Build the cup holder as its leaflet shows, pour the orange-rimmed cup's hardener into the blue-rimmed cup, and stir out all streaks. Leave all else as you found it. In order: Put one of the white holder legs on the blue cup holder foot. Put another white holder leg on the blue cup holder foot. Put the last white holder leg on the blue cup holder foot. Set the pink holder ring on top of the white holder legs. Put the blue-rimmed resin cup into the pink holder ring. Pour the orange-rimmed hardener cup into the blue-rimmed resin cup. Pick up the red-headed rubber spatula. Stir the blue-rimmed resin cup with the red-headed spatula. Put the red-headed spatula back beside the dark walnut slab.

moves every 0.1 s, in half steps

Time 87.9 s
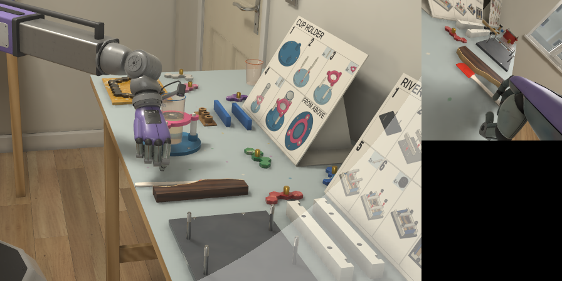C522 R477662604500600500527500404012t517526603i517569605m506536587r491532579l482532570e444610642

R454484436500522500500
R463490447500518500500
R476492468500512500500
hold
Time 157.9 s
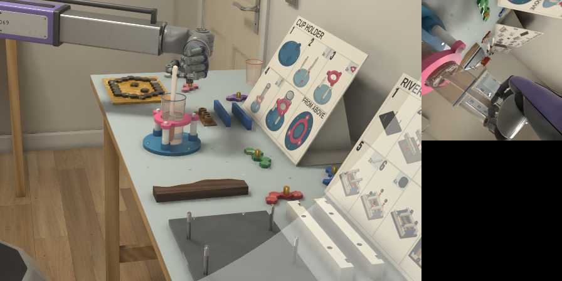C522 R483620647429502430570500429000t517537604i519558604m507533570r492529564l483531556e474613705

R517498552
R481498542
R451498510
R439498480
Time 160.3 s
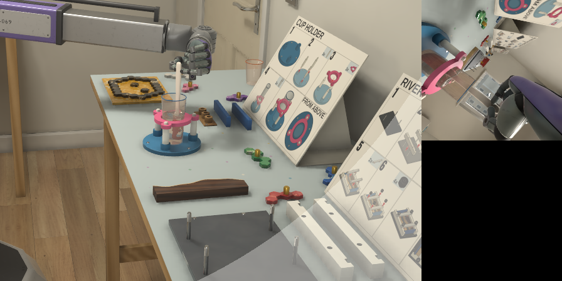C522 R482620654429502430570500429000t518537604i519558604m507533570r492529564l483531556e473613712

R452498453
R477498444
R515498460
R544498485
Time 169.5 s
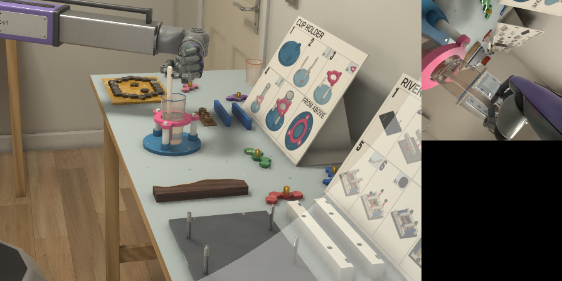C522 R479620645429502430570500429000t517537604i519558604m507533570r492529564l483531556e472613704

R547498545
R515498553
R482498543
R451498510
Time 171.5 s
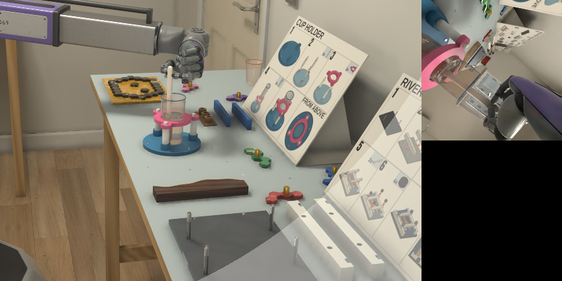C522 R479620645429502430570500429000t517537604i519558604m507533570r492529564l483531556e472613704

R548498547
R517498552
R481498542
R451498510
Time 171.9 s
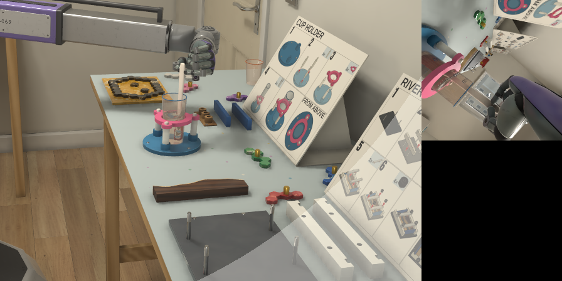C522 R485620654429502430570500429000t518537604i519558604m507533570r492529564l483531556e476613711

R440498482
R461498462
R488498456
R505498470
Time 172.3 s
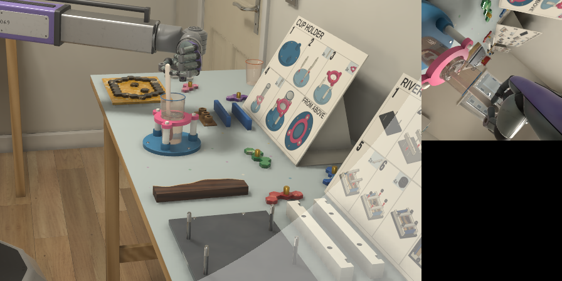C522 R478620650429502430570500429000t518537604i519558604m507533570r492529564l483531556e469613707

R502498487
hold
hold
R513498491
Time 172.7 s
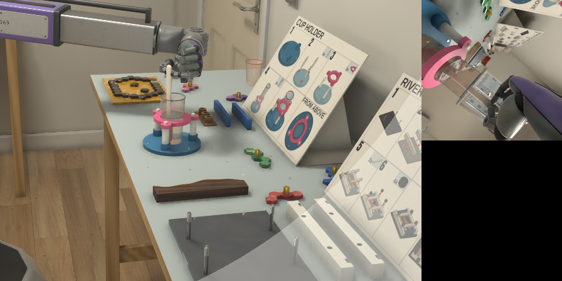C522 R478620647429502430570500429000t517537604i519558604m507533570r492529564l483531556e469613706

R530498488
R544498510
R541498539
R516498551
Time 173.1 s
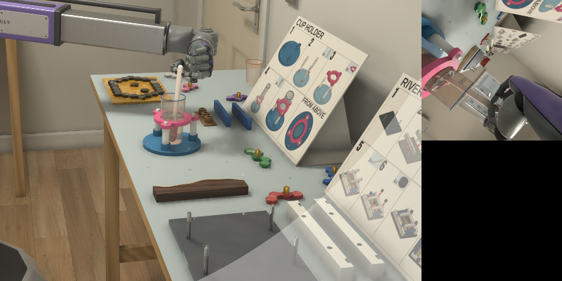C522 R486620649429502430570500429000t517537604i519558604m507533570r492529564l483531556e477613707

R482498543
R452498512
R439498480
R452498453
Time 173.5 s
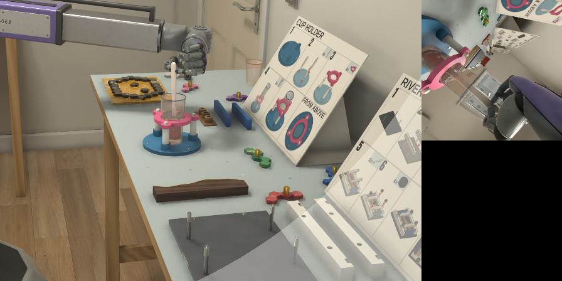C522 R479620653429502430570500429000t518537604i519558604m507533570r492529564l483531556e470613710

R477498444
R514498458
R544498485
R556498520
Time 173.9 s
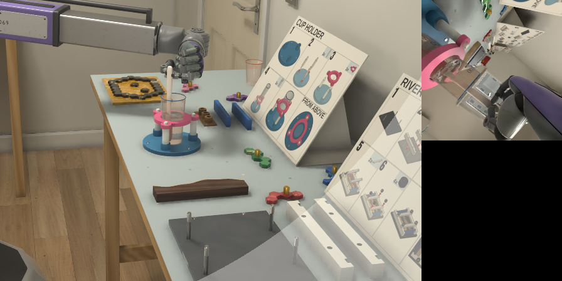C522 R480620645429502430570500429000t517537604i519558604m507533570r492529564l483531556e471613704

R548498547
R515498553
R481498542
R451498510
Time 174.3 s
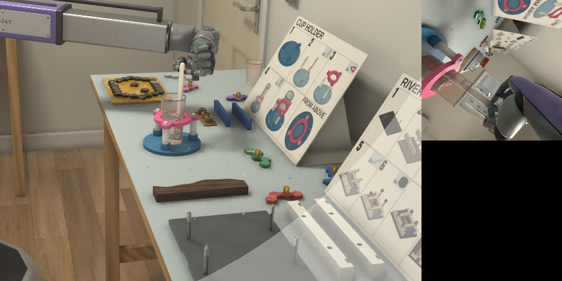C522 R486620654429502430570500429000t517537604i519558604m507533570r492529564l483531556e476613711

R439498480
R452498453
R476498443
R514500458
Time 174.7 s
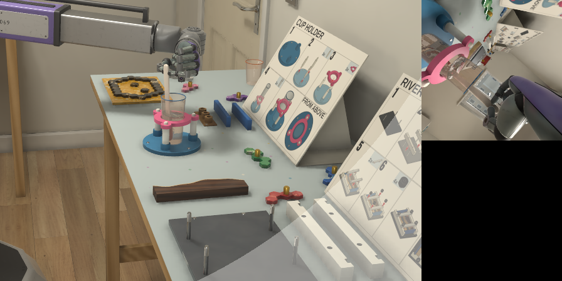C522 R476620647429502430570500429000t518537604i519558604m507533570r492529564l483531556e467613706

R544498485
R557498522
R547498545
R515498553
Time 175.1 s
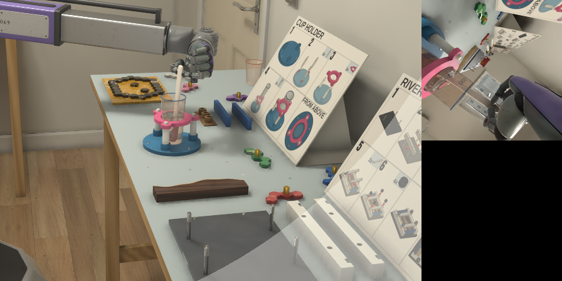C522 R486620650429502430570500429000t517537604i519558604m507533570r492529564l483531556e477613707

R481498542
R451498510
R439498480
R452498453
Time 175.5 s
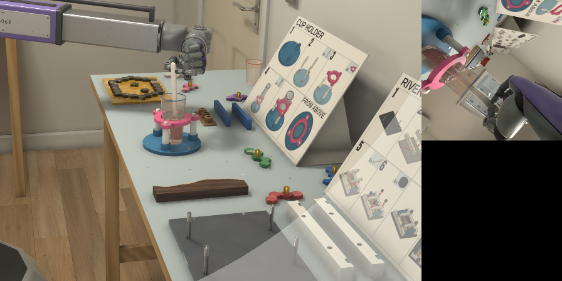C522 R479620653429502430570500429000t518537604i519558604m507533570r492529564l483531556e470613710

R477498444
R514498458
R544498485
R557498522
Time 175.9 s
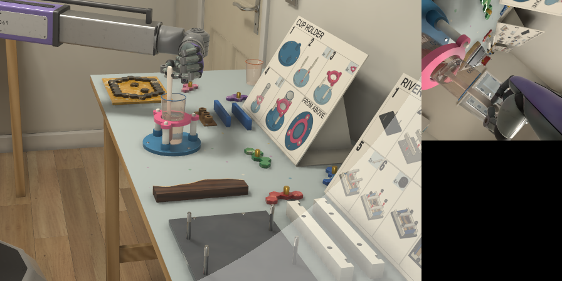C522 R479620645429502430570500429000t517537604i519558604m507533570r492529564l483531556e471613704

R547498545
R514498552
R481498542
R452498512
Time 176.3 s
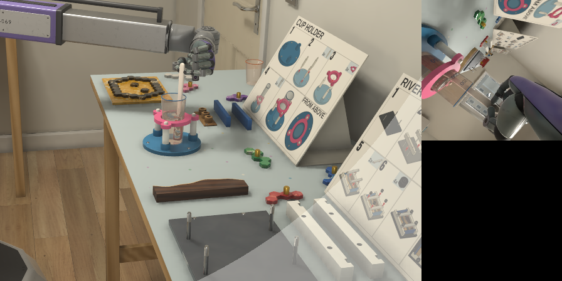C522 R485620654429502430570500429000t518537604i519558604m507533570r492529564l483531556e476613711

R439498480
R452498453
R477498444
R515498460
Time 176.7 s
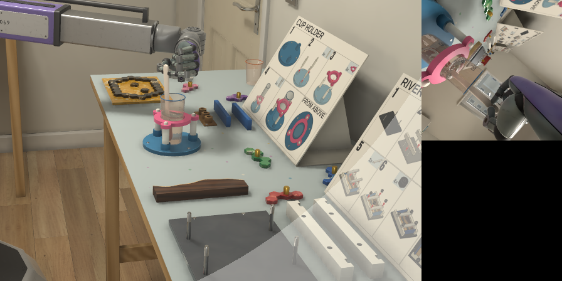C522 R476620648429502430570500429000t518537604i519558604m507533570r492529564l483531556e467613706

R544498485
R556498520
R547498545
R516498551
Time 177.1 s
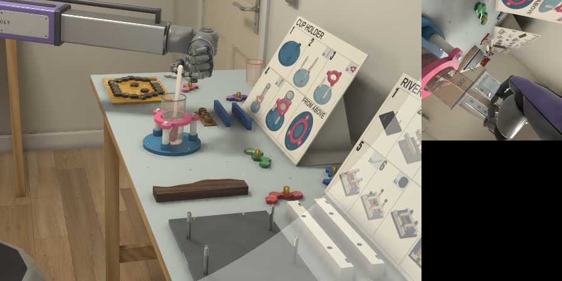C522 R486620650429502430570500429000t517537604i519558604m507533570r492529564l483531556e477613707

R481498542
R451498510
R439498480
R452498453
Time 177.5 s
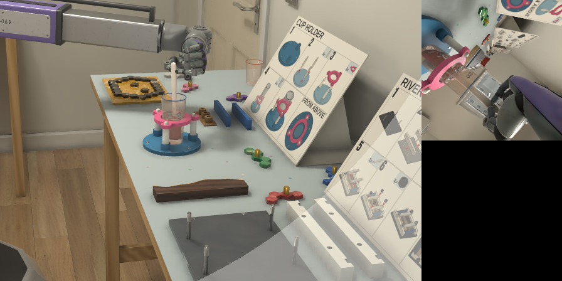C522 R481620654429502430570500429000t518537604i519558604m507533570r492529564l483531556e470613710

R477498444
R515498460
R544498485
R556498520
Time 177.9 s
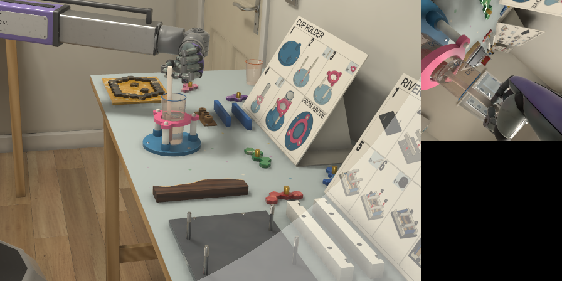C522 R481620646429502430570500429000t517537604i519558604m507533570r492529564l483531556e472613704

R547498545
R514498552
R481498542
R451498510
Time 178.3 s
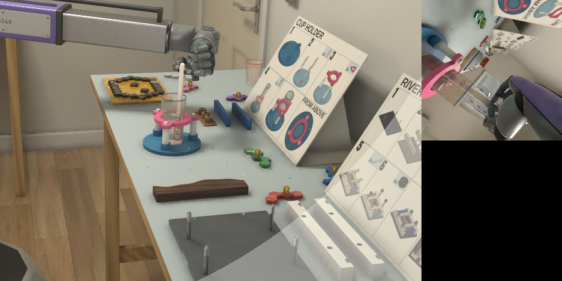C522 R485620654429502430570500429000t518537604i519558604m507533570r492529564l483531556e476613711

R439498480
R452498453
R477498444
R515498460
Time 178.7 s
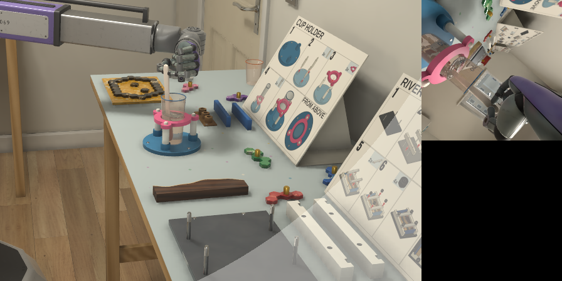C522 R476620647429502430570500429000t518537604i519558604m507533570r492529564l483531556e467613706

R544498485
R554498521
R547498545
R517498552
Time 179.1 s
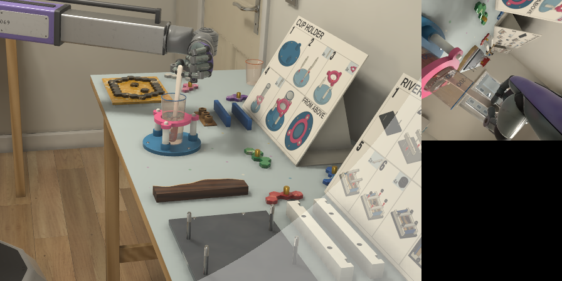C522 R485620648429502430570500429000t517537604i519558604m507533570r492529564l483531556e477613707

R482498543
R451498510
R439498478
R452498453
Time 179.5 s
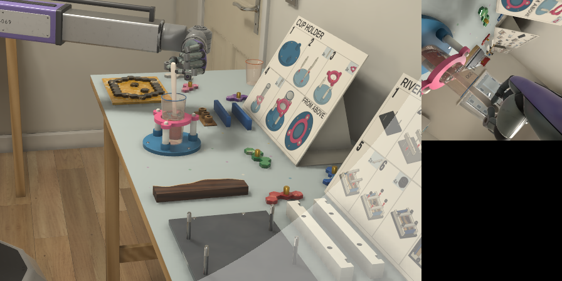C522 R479620653429502430570500429000t518537604i519558604m507533570r492529564l483531556e470613710

R477498444
R515498460
R544498485
R556498520
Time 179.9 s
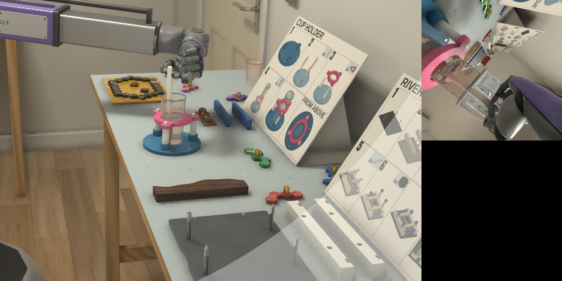C522 R479620645429502430570500429000t517537604i519558604m507533570r492529564l483531556e472613704

R547498545
R515498553
R482498543
R451498510
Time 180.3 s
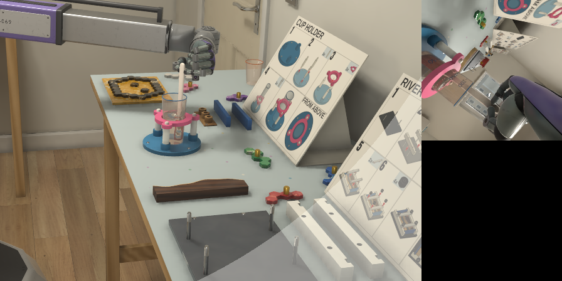C522 R486620653429502430570500429000t518537604i519558604m507533570r492529564l483531556e476613711

R439498480
R460498460
R489498458
R505498470
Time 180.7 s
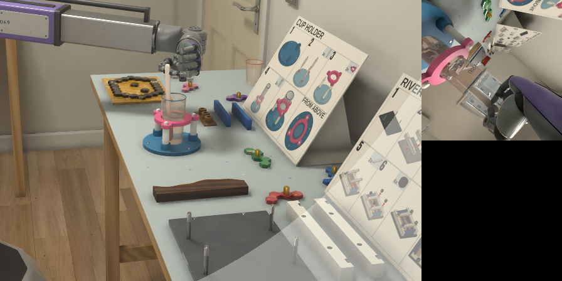C522 R478620649429502430570500429000t518537604i519558604m507533570r492529564l483531556e469613707

hold
hold
hold
hold
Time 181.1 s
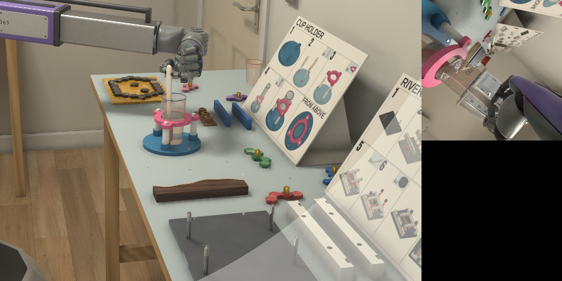C522 R478620647429502430570500429000t518537604i519558604m507533570r492529564l483531556e469613706

hold
R499500498
R504504495
R511506492
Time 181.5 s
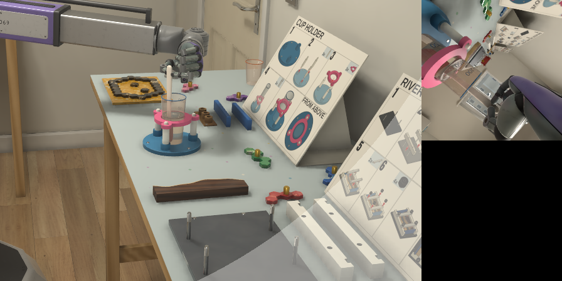C522 R479620647429502430570500429000t517537604i519558604m507533570r492529564l483531556e470613705

R521506498
R527506508
R527504520
R523504526
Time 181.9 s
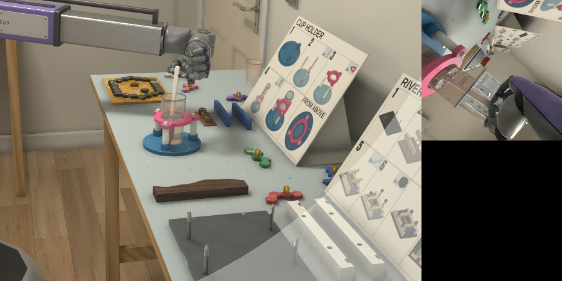C522 R483621648429502430570500429000t516537604i519558604m507533570r492529564l483531556e474614706

R512502527
R500500525
R487500518
R478500510
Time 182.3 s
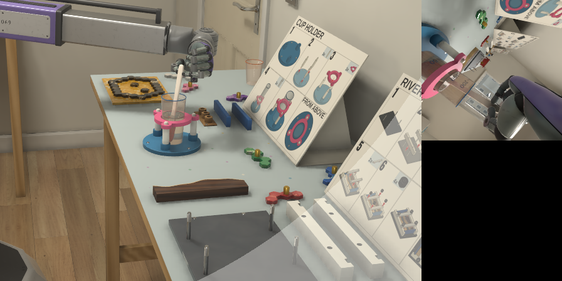C522 R485621653429502430570500429000t517537604i519558604m507533570r492529564l483531556e475614711

R470500500
R467500488
R470500478
R475502470
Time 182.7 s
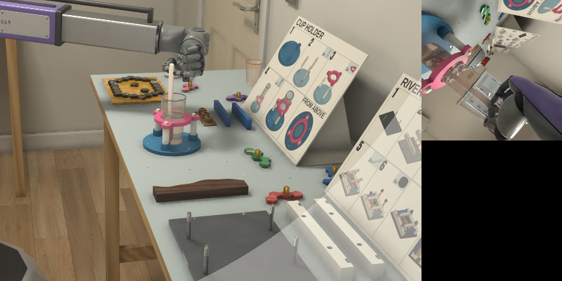C522 R479621652429502430570500429000t517537604i519558604m507533570r492529564l483531556e470614709

R486502469
R497502472
R509504479
R518504488
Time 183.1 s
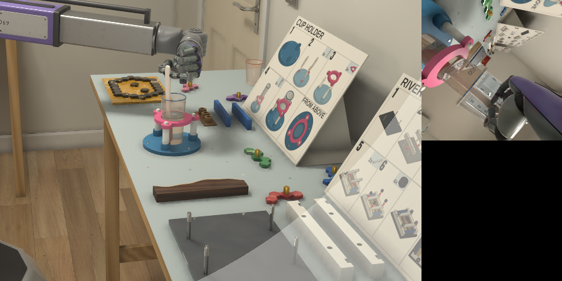C522 R478621647429502430570500429000t516537604i519558604m507533570r492529564l483531556e469614705

R527502499
R530502509
R528502519
R523502526
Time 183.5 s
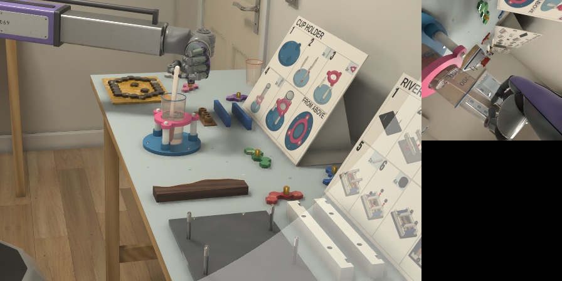C522 R484621648429502430570500429000t516537604i519558604m507533570r492529564l483531556e475614706

R512500527
R500500525t503503498
R487498518
R478498510
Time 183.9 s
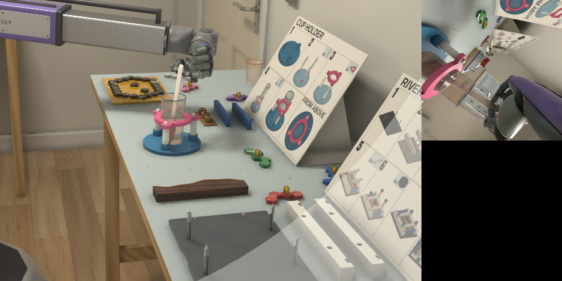C522 R484621653429502430570500429000t517537604i519558604m507533570r492529564l483531556e475614711

R471498497
R468500487
R470500478
R475502470
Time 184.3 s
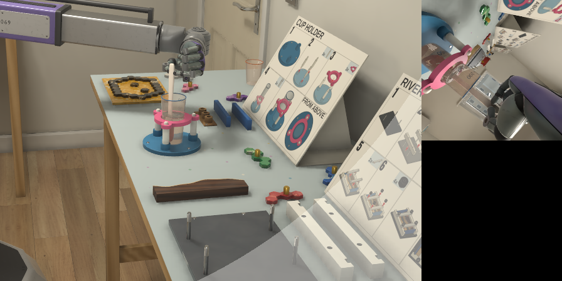C522 R480621652429502430570500429000t517537604i519557604m507533570r492529564l483531556e470614709

R486502469
R497502472
R509504479
R518504488
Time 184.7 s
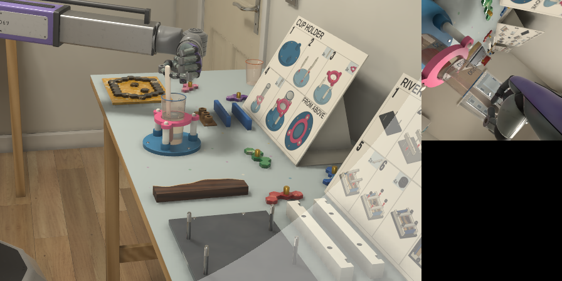C522 R478621647429502430570500429000t517536604i519557604m507533570r492529564l483531556e469614705

R527502499
R530502509
R528502519
R522502524
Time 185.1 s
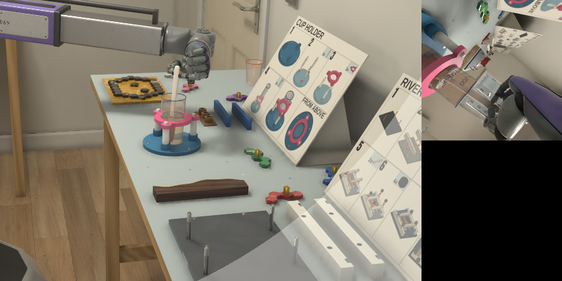C522 R483621648429502430570500429000t516536605i519558604m507533570r492529564l483531556e474614706

R512500527
R502500524
R487498518
R478498510
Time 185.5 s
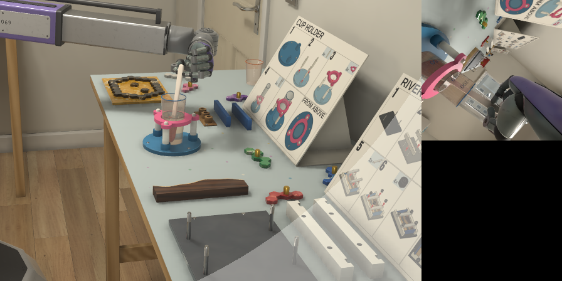C522 R485621653429502430570500429000t517536605i519557604m507533570r492529564l483531556e475614711

R471498497
R468500487
R470500478
R473502471
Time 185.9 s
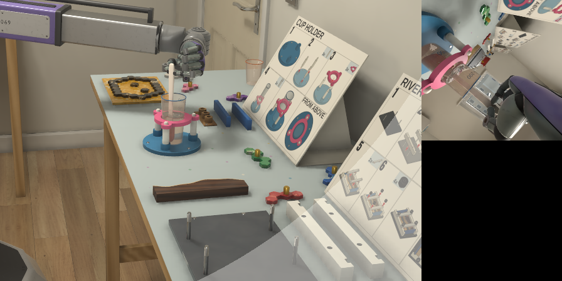C522 R479621652429502430570500429000t518536604i519557603m507533570r492529564l483531556e470614709

R486502469
R497502472
R511502478
R520502487
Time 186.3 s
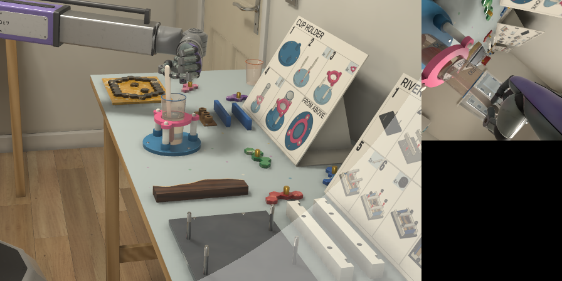C522 R478621647429502430570500429000t517536605i519557603m507533570r492529564l483531556e469614705

R527502499
R530502509
R527502520t502504496i501495497
R522502524
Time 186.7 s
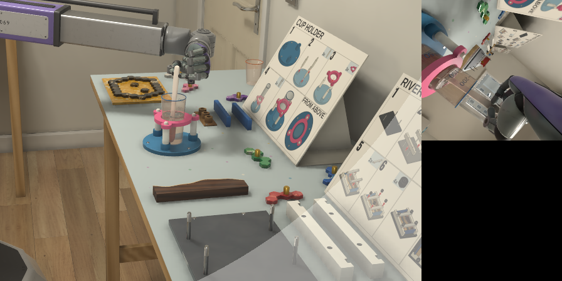C522 R483621648429502430570500429000t517536605i519557604m507533570r492529564l483531556e474614706

R512500527
R502498524
R487498518
R478498510
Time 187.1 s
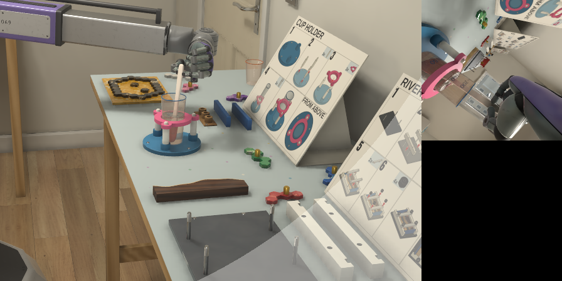C522 R485621653429502430570500429000t518537604i519558604m507533570r492529564l483531556e475614711

R471498497
R468500487
R470500478
R476500472
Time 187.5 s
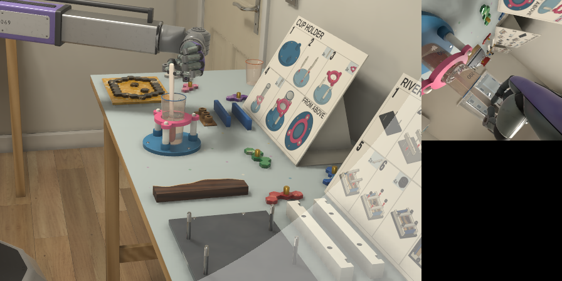C522 R479621652429502430570500429000t518537604i519558604m507533570r492529564l483531556e470614709

R489502472
R499502478
R504502486
hold
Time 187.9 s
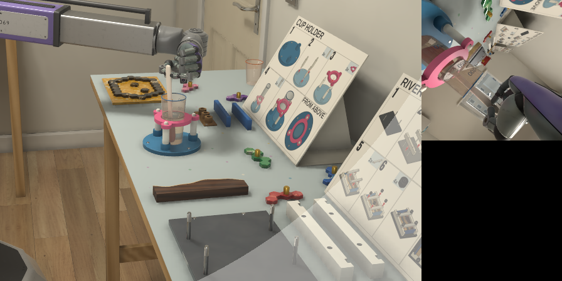C522 R478621648429502430570500429000t518537604i519558604m507533570r492529564l483531556e469614706

R500502496
hold
hold
hold
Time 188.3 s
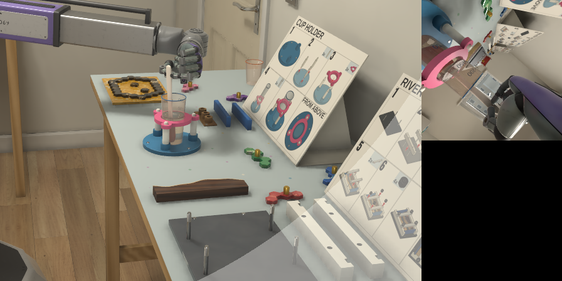C522 R478621647429502430570500429000t518537604i519558604m507533570r492529564l483531556e469614706

R515498490
R532494487
R546494509
R541494539
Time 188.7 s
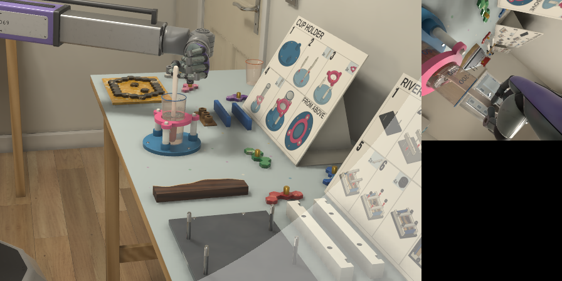C522 R483620647429502430570500429000t518537604i519558604m507533570r492529564l483531556e474613705

R516496551
R482496543
R451498510t500503497
R439498480
